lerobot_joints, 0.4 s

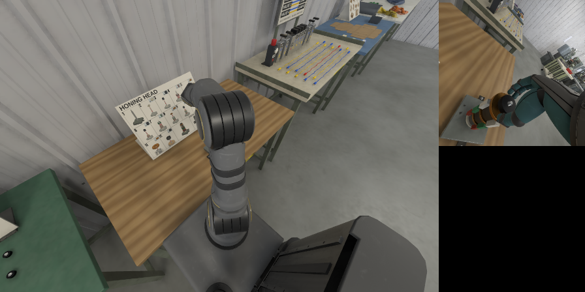R joints 40 11 13 111 -46 61 106, 361 -270 202, 0 1 -100, -33 -95 -1, 43, tips 12 11 104, 20 67 105, 5 67 105. Torso joints 536. Base. Camera -9 105 720, 42 -43 -80, -72 -70 0
{"j1.pos": 39.7, "j2.pos": 11.1, "j3.pos": 13.4, "j4.pos": 111.3, "j5.pos": -45.6, "j6.pos": 61.4, "j7.pos": 106.4, "grip.pos": 53, "thumb_x.pos": 12.4, "thumb_y.pos": 11.4, "thumb_z.pos": 104.4, "index_x.pos": 19.8, "index_y.pos": 67.2, "index_z.pos": 105.2, "middle_x.pos": 4.8, "middle_y.pos": 66.9, "middle_z.pos": 104.9, "t1.pos": 535.5, "forward.pos": 0.0, "left.pos": 0.0, "turn_left.pos": 0.0}

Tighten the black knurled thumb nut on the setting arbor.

{"j1.pos": 46.4, "j2.pos": -1.8, "j3.pos": 8.5, "j4.pos": 126.5, "j5.pos": -32.3, "j6.pos": 24.0, "j7.pos": 47.9, "grip.pos": 53, "thumb_x.pos": 12.5, "thumb_y.pos": 10.9, "thumb_z.pos": 104.4, "index_x.pos": 19.8, "index_y.pos": 66.7, "index_z.pos": 105.2, "middle_x.pos": 4.8, "middle_y.pos": 67.0, "middle_z.pos": 105.1, "t1.pos": 535.5, "forward.pos": -0.1, "left.pos": 0.1, "turn_left.pos": 0.0}
